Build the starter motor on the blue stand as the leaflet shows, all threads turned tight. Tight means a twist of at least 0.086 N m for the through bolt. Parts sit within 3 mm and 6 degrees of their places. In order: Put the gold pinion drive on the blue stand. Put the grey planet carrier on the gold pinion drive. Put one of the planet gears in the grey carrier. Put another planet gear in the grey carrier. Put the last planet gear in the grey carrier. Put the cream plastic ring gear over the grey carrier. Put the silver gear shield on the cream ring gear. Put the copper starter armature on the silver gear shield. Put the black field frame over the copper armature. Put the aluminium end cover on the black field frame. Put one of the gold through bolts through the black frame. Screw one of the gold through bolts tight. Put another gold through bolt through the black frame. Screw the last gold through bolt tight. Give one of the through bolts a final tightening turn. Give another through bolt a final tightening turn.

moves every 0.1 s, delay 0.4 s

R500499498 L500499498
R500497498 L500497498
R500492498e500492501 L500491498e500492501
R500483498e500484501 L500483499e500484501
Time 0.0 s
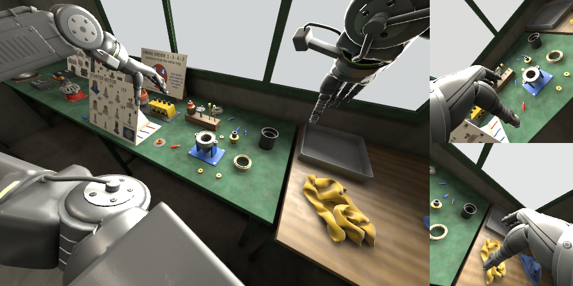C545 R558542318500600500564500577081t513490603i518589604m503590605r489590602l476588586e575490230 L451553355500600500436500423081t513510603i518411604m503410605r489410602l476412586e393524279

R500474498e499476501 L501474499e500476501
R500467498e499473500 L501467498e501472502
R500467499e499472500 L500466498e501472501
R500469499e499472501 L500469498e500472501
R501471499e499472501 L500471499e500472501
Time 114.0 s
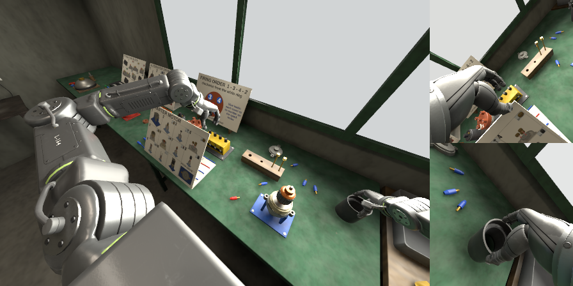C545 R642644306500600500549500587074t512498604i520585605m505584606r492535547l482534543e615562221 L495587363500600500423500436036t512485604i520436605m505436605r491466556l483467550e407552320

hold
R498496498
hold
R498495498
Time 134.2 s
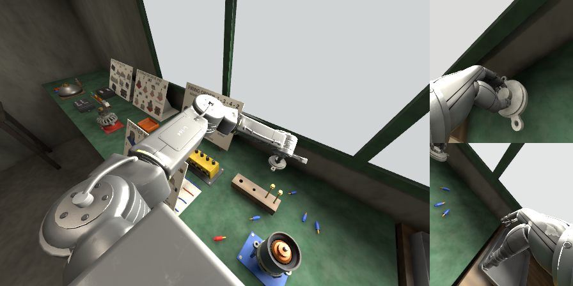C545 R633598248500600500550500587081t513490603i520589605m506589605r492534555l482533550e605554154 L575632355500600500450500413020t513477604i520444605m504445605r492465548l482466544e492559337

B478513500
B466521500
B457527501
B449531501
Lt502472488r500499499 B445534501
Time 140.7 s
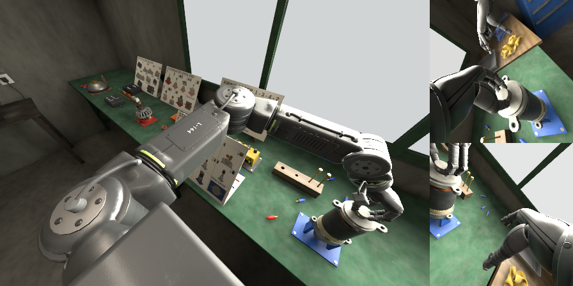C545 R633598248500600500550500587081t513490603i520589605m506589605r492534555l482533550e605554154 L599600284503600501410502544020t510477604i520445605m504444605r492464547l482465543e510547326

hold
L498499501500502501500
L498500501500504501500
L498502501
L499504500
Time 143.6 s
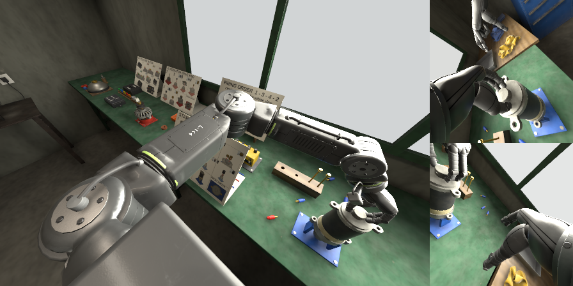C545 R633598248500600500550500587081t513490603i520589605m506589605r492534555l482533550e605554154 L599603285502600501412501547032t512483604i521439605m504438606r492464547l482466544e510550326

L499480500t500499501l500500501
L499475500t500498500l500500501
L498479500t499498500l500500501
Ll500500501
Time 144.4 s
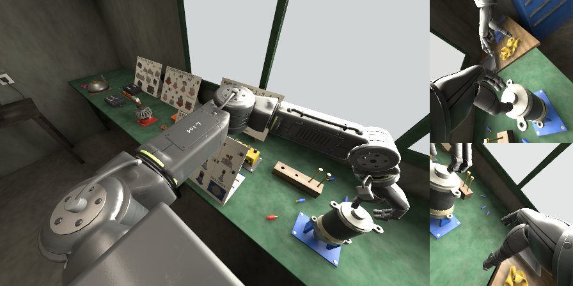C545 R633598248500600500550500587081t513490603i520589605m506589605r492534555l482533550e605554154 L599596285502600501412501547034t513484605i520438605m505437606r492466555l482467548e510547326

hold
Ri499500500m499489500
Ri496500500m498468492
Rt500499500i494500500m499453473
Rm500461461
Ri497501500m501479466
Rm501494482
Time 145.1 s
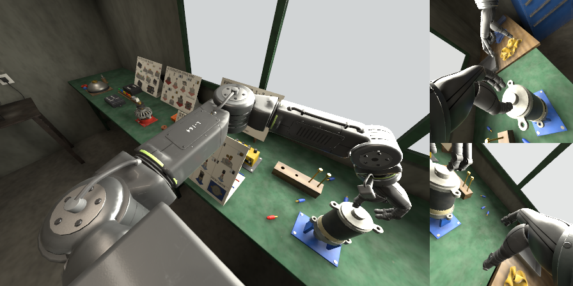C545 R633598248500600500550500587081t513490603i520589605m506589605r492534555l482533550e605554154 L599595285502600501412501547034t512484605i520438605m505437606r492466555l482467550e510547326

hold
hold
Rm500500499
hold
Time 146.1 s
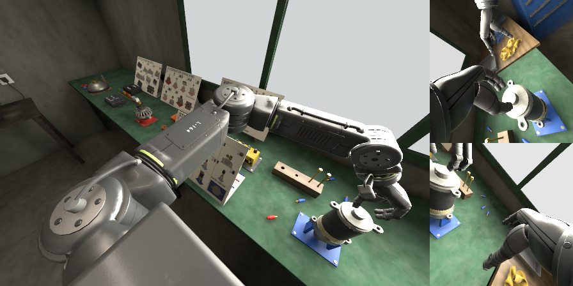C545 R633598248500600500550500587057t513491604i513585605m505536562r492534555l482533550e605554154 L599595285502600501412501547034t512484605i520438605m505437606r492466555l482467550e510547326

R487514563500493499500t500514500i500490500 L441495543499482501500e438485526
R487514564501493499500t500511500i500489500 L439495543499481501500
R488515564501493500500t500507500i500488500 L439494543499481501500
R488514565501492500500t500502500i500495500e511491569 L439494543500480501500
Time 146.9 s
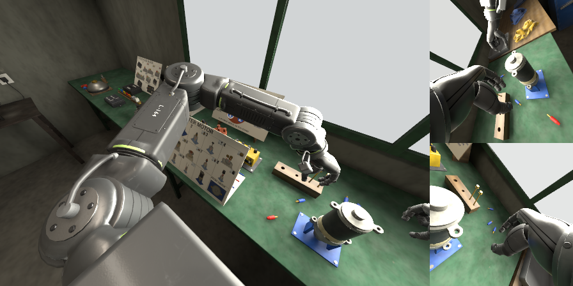C545 R628606280500600499539501592015t512521605i513560606m505536562r492534555l482533550e617545182 L570593307502600501401502516034t512484605i520438605m505437606r492466555l482467550e481539339

R488514565501493500500i499502501 L440495544499480501500e434505490
R489514564501493500500 L440495543500480501500
R489514562501493500500 L440494543500481501500
R490512554501494499500t500501500 L440494543500481502500
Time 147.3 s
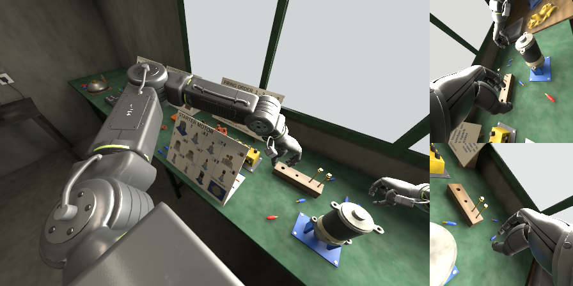C545 R625611301500600499531501595010t513523604i513555605m505536562r492534555l482533550e619544204 L551591321502600501400502494034t512484605i520438605m505437606r492466555l482467550e458539341

R492509543501495499500 L440494544500481501500
R495506528 L440495544500480501500
R498503514 L440495543500480501500
L441494543500481501500
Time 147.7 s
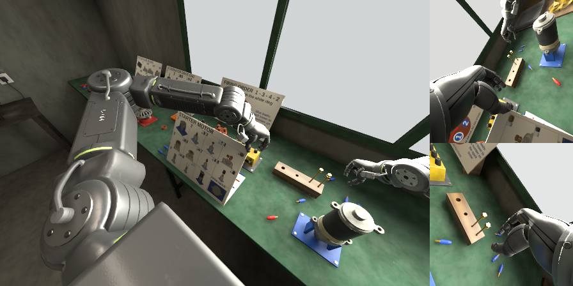C545 R621615321499600499523501597013t513521604i513557606m505536562r492534555l482533550e615548225 L532589335502600501404502473034t512484605i520438605m505437606r492466555l482467550e437542337

L442494542500481501500
L449495537500483501500
L458496530500486501500
L472498519500491501500
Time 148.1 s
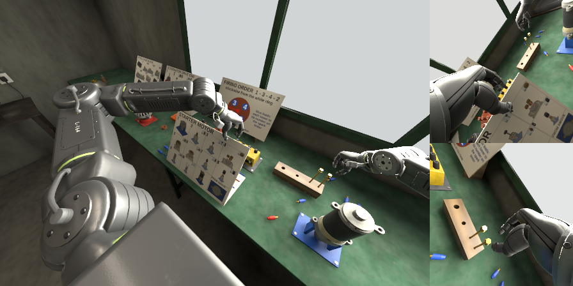C545 R620617331500600499519501598012t513522604i513557606m505536562r492534555l482533550e610553236 L514588349501600500412501453034t512484605i520438605m505437606r492466555l482467550e419547329

L485498510
L494499503500498501500
hold
L500499499
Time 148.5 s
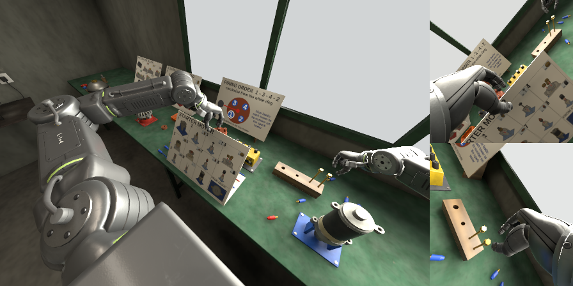C545 R620617331500600500520500598012t513522604i513557606m505536562r492534555l482533550e610553236 L498587361501600500422501438034t512484605i520438605m505437606r492466555l482467550e409552321

hold
hold
hold
L502499498
R500499498 L502499497
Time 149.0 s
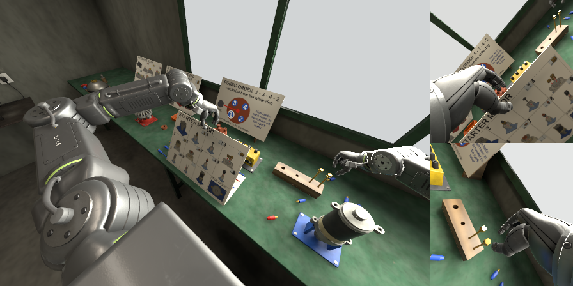C545 R620618331500600500520500598012t513522604i513557606m505536562r492534555l482533550e610553236 L495587363500600500424500436034t512484605i520438605m505437606r492466555l482467550e408552320

L502499497
hold
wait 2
R498510497500497500500
R497521497500495500500e497510503
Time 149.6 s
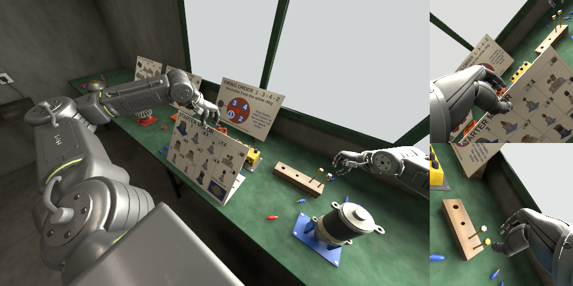C545 R620618331500600500520500598012t513522604i513557606m505536562r492534555l482533550e610553236 L496587363500600500424500436034t512484605i520438605m505437606r492466555l482467550e408552320

R496528497e497516505 Le502499501
R498527498e496515505
R498520498e497513504
hold
hold
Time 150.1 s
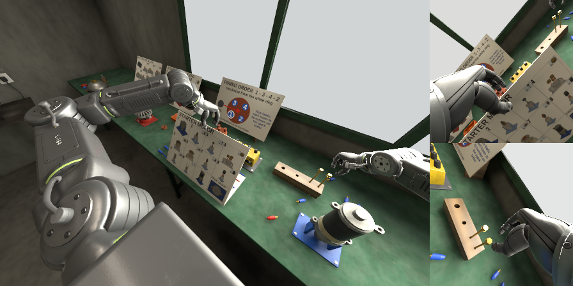C545 R620620331500600499517501598012t513522604i513557606m505536562r492534555l482533550e610555236 L496587363500600500424500436034t512484605i520438605m505437606r492466555l482467550e408552320

hold
hold
hold
hold
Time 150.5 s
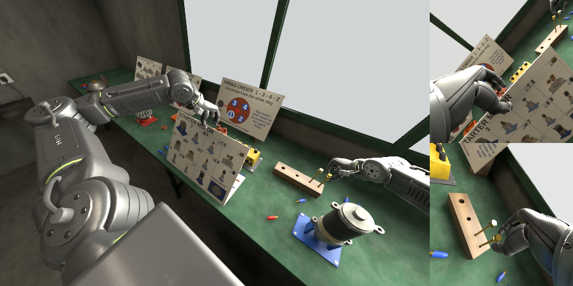C545 R619627331500600499515501599012t513522604i513557606m505536562r492534555l482533550e609558237 L496587363500600500424500436034t512484605i520438605m505437606r492466555l482467550e408552320

Rt500504500i501494500
hold
Rt500504500i501493500
Rt500504500i500493500
Rt500504500i500494500
Rt500501500i500496499
Rt500505498i501494497m500500498r500500499l500500499
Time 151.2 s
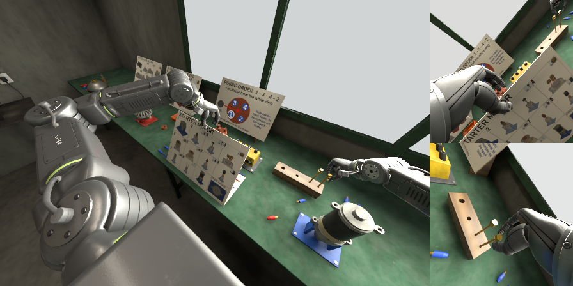C545 R619628331500600499515501599007t513525604i513553606m505536562r492534555l482533550e609558238 L496587363500600500424500436034t512484605i520438605m505437606r492466555l482467550e408552320

Rm500500497r500500498l500500498
Rt501509498i501492498r500500497
Rm500500497l500500498
hold
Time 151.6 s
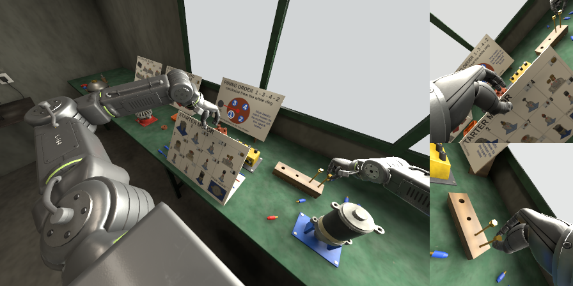C545 R619627331500600500515500599004t512526605i513549607m505536562r492534555l482533550e609558238 L496587363500600500424500436034t512484605i520438605m505437606r492466555l482467550e408552320

Rt500507499m500500498r500501498l500500498
hold
hold
R500489499
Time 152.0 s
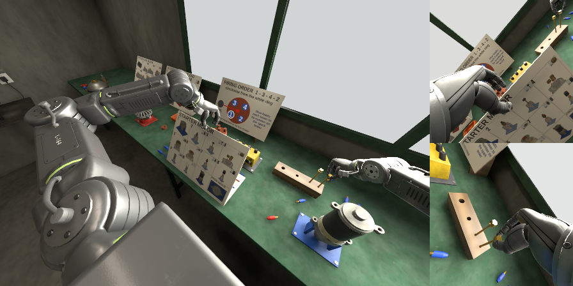C545 R619628331500600500515500599003t512527605i513548606m505536559r492534553l482533548e609558238 L496587363500600500424500436034t512484605i520438605m505437606r492466555l482467550e408552320

R500478499
R500467499
R498461497
R494455492501498500500t502507498i501494498e506474489
R488451486500495500500
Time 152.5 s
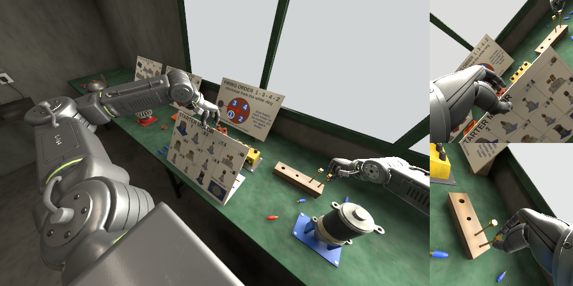C545 R619627331500600499515501599003t512527605i513548606m505536557r492534551l482533546e609558237 L496587363500600500424500436034t512484605i520438605m505437606r492466555l482467550e408552320

R480451477500492500500
R473451470500489501500t501506498i501493498
R469452465500488501500
R467453463500487501500
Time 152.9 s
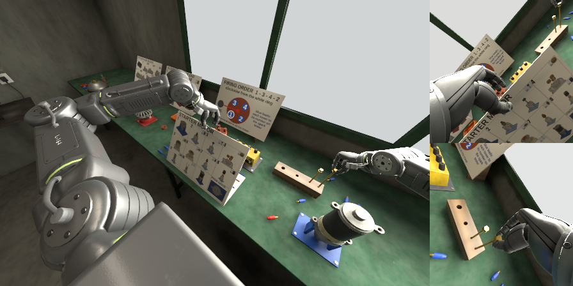C545 R619616330500600500515500599003t512527605i513548606m505536557r492534551l482533546e611552235 L496587363500600500424500436034t512484605i520438605m505437606r492466555l482467550e408552320

R467453463499487500500e506476467
R466454463499487500500t500507498e504478469
R466453463499487501500e502478471
R466454463499487501500
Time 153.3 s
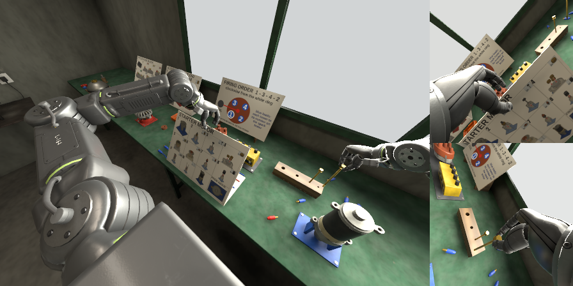C545 R611600323500600501505499600003t513527605i513548606m505536557r492534551l482533546e615542225 L496587363500600500424500436034t512484605i520438605m505437606r492466555l482467550e408552320

R467453463499487501500
R468455464499487501500
R472460468499488501500
R477468474499490501500
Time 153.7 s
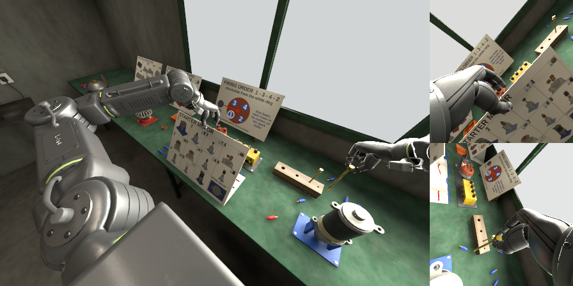C545 R601586311501600501491499600003t512527605i513548606m505536557r492534551l482533546e616535214 L496587363500600500424500436034t512484605i520438605m505437606r492466555l482467550e408552320

R485480483
L500499499
R497496496500499500500
R499498498
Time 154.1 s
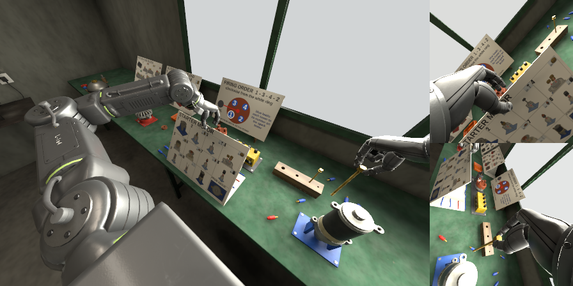C545 R590571300500600501478500597003t512527605i513548606m505536557r492534551l482533546e617530206 L496587363500600500424500436034t512484605i520438605m505437606r492466555l482467550e408552321

hold
hold
hold
hold
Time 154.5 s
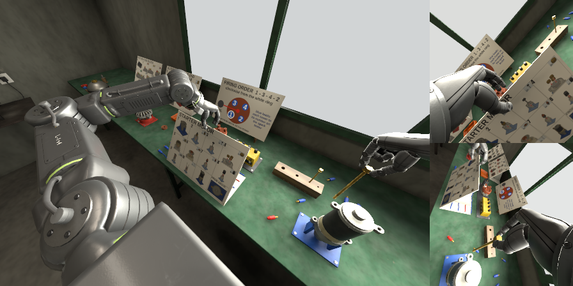C545 R587566297500600500472500596003t512527605i513548606m505536557r492534551l482533546e616529204 L496587363500600500424500436034t512484605i520438605m505437606r492466555l482467550e408552321

hold
R504500494
R507500489
R507500489
R505500492
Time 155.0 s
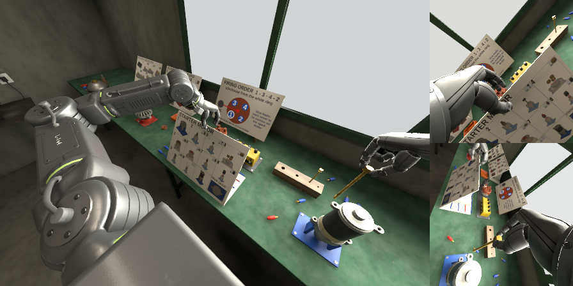C545 R587566296500600500472500596003t512527605i513548606m505536557r492534551l482533546e616529203 L496587363500600500424500436034t512484605i520438605m505437606r492466555l482467550e408552321

hold
hold
R500499499
hold
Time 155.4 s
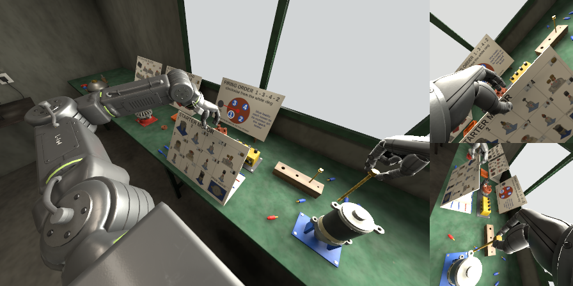C545 R588566294500600500472500596003t512527605i513548606m505536557r492534551l482533546e617530201 L496587363500600500424500436034t512484605i520438605m505437606r492466555l482467550e408552321

R500499498
hold
hold
R499503498
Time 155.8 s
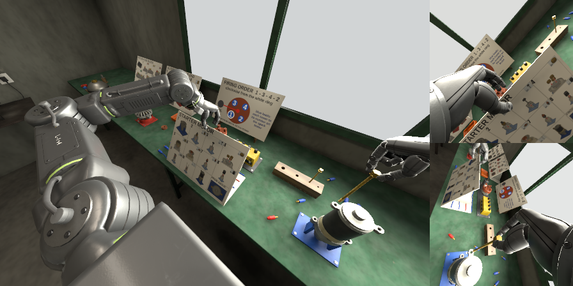C545 R589566294500600500472500596003t512527605i513548606m505536557r492534551l482533546e617530200 L496587363500600500424500436034t512484605i520438605m505437606r492466555l482467550e408552320

R499506498
R499509497e500500499
R500510497
R500509497
R500507498
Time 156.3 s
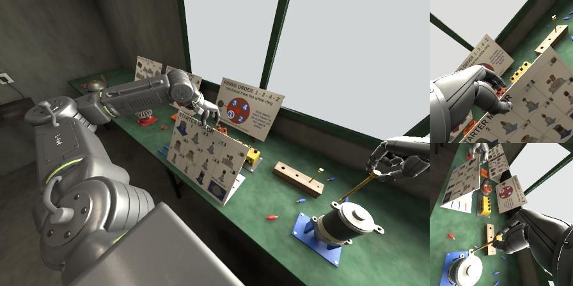C545 R589567294500600500472500596003t512527605i513548606m505536557r492534551l482533546e617530200 L496587363500600500424500436034t512484605i520438605m505437606r492466555l482467550e408552321

R500506498
R500505499
R500504499
Rt502506499
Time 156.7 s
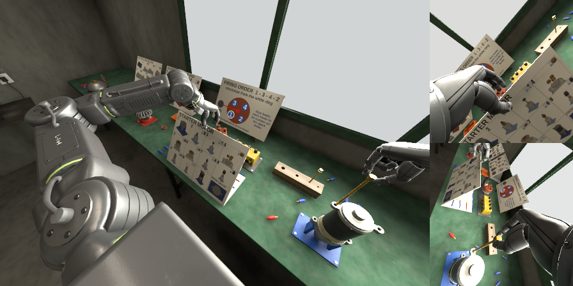C545 R589570293500600500472500596003t512527605i513548606m505536557r492534551l482533546e617531200 L496587363500600500424500436034t512484605i520438605m505437606r492466555l482467550e408552321

hold
R499500498
hold
hold
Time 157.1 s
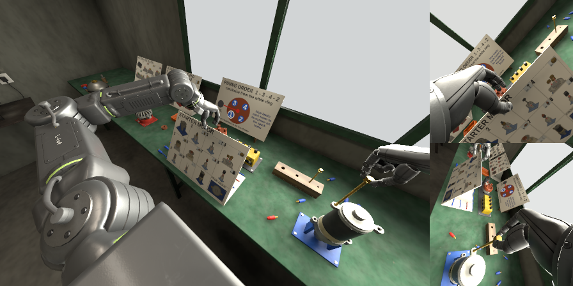C545 R589572293500600500472500596003t512527605i513548606m505536557r492534551l482533546e617532200 L496587363500600500424500436034t512484605i520438605m505437606r492466555l482467550e408552321

hold
R501506499
R501513498
R502524497501500501500
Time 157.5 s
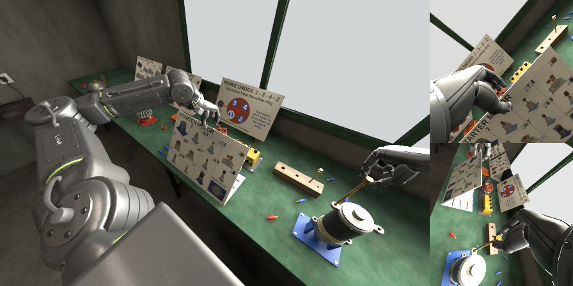C545 R589572293500600500472500596003t513527605i513548606m505536557r492534551l482533546e617532200 L496587363500600500424500436034t512484605i520438605m505437606r492466555l482467550e408552321

R502531497
R502536497
R501539498501500501500t500507498
R500539498e503514501
R500538498e502512503
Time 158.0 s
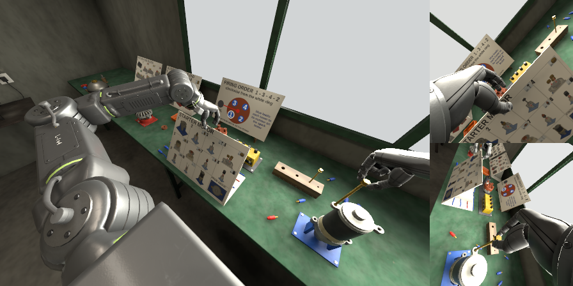C545 R589575293500600500472500596003t513527605i513548606m505536557r492534551l482533546e618533199 L496587363500600500424500436034t512484605i520438605m505437606r492466555l482467550e408552321

R500531498
R500524498
R500514499
R499507499
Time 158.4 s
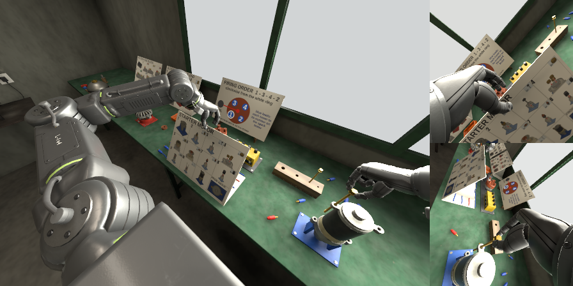C545 R589588293499600501472499596003t513527605i513548606m505536557r492534551l482533546e619539199 L496587363500600500424500436034t512484605i520438605m505437606r492466555l482467550e408552321

hold
hold
R500500499
hold
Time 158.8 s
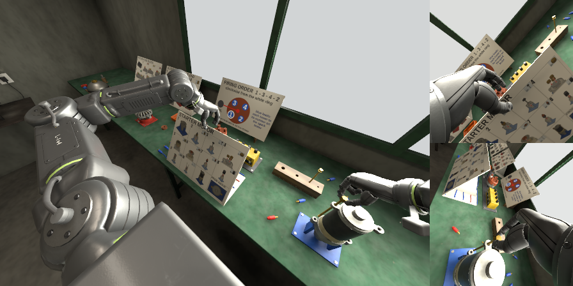C545 R589597293499600501472498596003t513527605i513548606m505536557r492534551l482533546e619541200 L496587363500600500424500436034t512484605i520438605m505437606r492466555l482467550e408552321

hold
hold
hold
R500506498
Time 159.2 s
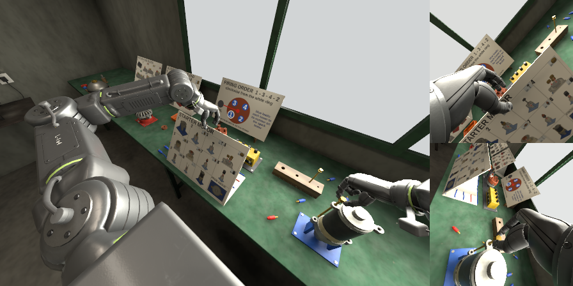C545 R589597293499600501472498596003t513527605i513548606m505536557r492534551l482533546e619542200 L496587363500600500424500436034t512484605i520438605m505437606r492466555l482467550e408552321

R500512498
R500515498499500501500
R500514499
R500511499
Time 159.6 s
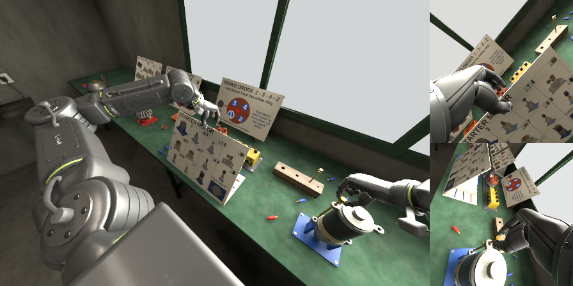C545 R589598293499600501472498596003t513527605i513548606m505536557r492534551l482533546e619542200 L496587363500600500424500436034t512484605i520438605m505437606r492466555l482467550e408552321

R500509499
R500506499
hold
hold
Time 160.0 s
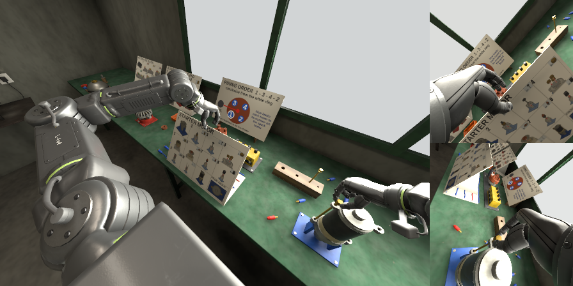C545 R589602293498600501472499596003t513527605i513548606m505536557r492534551l482533546e620544200 L496587363500600500424500436034t512484605i520438605m505437606r492466555l482467550e408552321

hold
hold
R501499498500501499500t501510497i501491497
R502498497500505498500t502511497i502490497m500501498r500501498l500501499
R502498497499521498500t501512496i502488496m500500498
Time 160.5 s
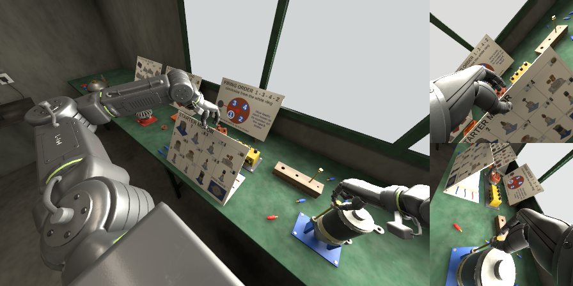C545 R590604293498600500472499596003t512527605i513548606m505536557r492534551l482533546e620545201 L496587363500600500424500436034t512484605i520438605m505437606r492466555l482467550e408552321

R501498497499539498500t501509498i502490497m500500498l500501498
R500498498499553499500t500507498i501491497m500500499
R501498499501560499500t501507498i501490496l501500500e498498525
R501498499502562499500t502506498e496496535
R501498499502563499500e491484546
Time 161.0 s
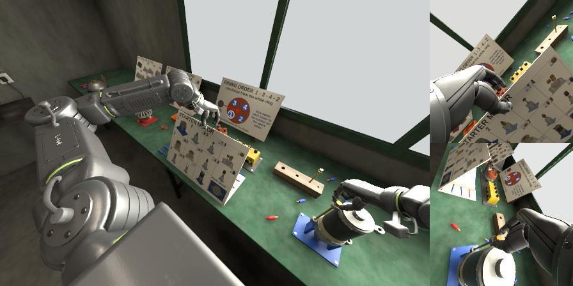C545 R590604292499600499483500599002t512528604i513549607m505537556r492535549l482534545e620544200 L496587363500600500424500436034t512484605i520438605m505437606r492466555l482467550e408552320

R500498499501563499500t502510497i503485495e482469557
R499498498500563499500t501513496i503483494m500500499r499500499l500500499e470451565
R499498498500563499500m500501498r499501498e457438567
R500498498499563498500t503513496l500501499e447437565
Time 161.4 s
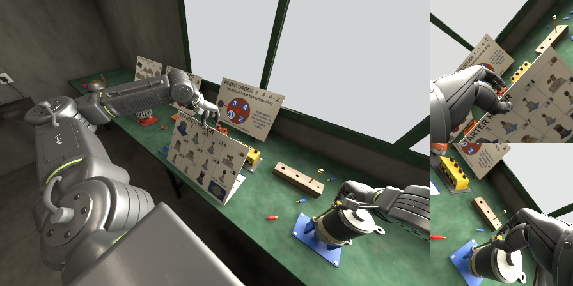C545 R590604292499600499546501589002t512529604i513550606m505537555r492535549l482534544e619543206 L496587363500600500424500436034t512484605i520438605m505437606r492466555l482467550e408552320

R500498497499563498500e443447559
R500497497499560498500e446462550
R500497497500544499500e461477534
R499497498500525499500
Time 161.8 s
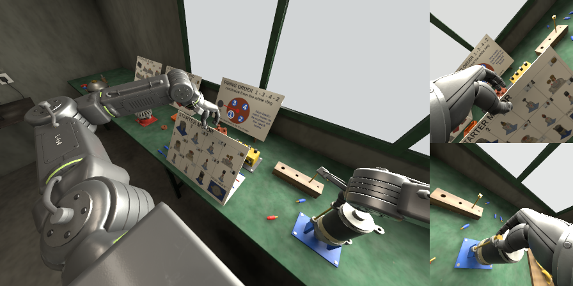C545 R590604293498600500592502539002t511529604i514549606m505538554r491536548l482534543e612531225 L496587363500600500424500436034t512484605i520438605m505437606r492466555l482467550e408552320

Rt502512496i502484494
R499498498
Rt502511496i502486495
hold
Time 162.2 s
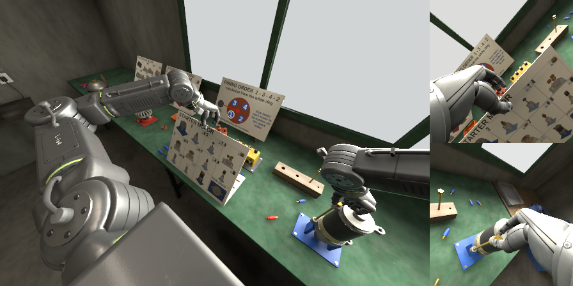C545 R591604292500600500598500480002t512529604i514549606m505538553r491536547l482535543e596517241 L496587363500600500424500436034t512484605i520438605m505437606r492466555l482467550e408552320

R499498498500498500500t501505499i501493498
R499498498500494500500t500500501i500499500e497496499
R499498498500480501500t500499500i500501500
R499499498500460500500t500499500i500501500e506488481
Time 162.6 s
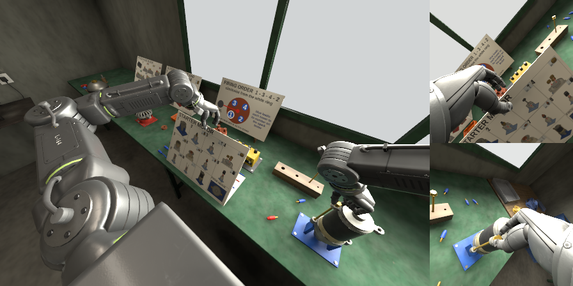C545 R590604292500600500597500475002t513529604i513549606m505538553r491536547l482535543e593516243 L496587363500600500424500436034t512484605i520438605m505437606r492466555l482467550e408552320

R500499498499442501500t500498499i500501499
R499500498499431500500t500497499i500502499e534504453
R499500498500427501500t500495500i499506499m500499503r500498502l500499502e552528438
R499500498501426501500i499505499r500499502e559549428
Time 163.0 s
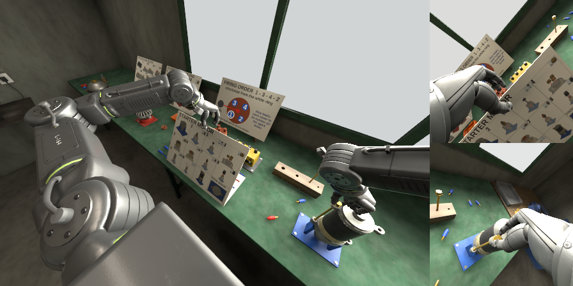C545 R590604292500600500599500486005t513527605i513551607m505538553r491536547l482535543e593514242 L496587363500600500424500436034t512484605i520438605m505437606r492466555l482467550e408552320

R500499498501427501500t500498500i500503499m500499506r500498505l501498505e554560425
R502500497501427500500t500501500i500499500m500500504r500500504l500499503e539554432
R502499497502430500500t500501500m500500503r500500503l500500503
R502499497502435500500m500500502r500500502l500500501
